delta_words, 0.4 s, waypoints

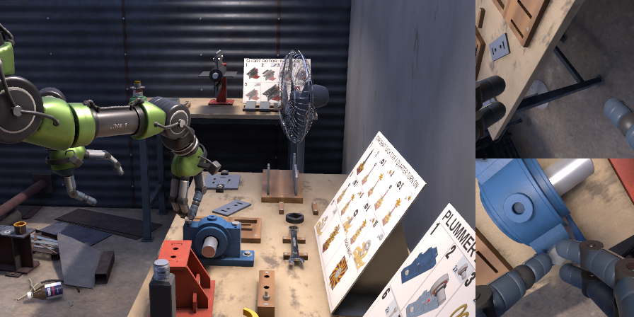R -107 429 1116, 0 100 0, -54 -1 -84, 4, tips 0 -11 146, 12 10 147, -12 10 147. L -330 412 1250, 64 70 31, -61 71 -36, 80, tips 0 50 145, 12 -48 146, -12 -48 146. Base. Camera 1350, 0 27 96, 100 0 0

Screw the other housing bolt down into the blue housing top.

R left 2 down 1 ccw 30 open 1t500501500i500500500m500500501 L right 0 tipaway 0 open 1t500500500i500500500m500500500 B500500500
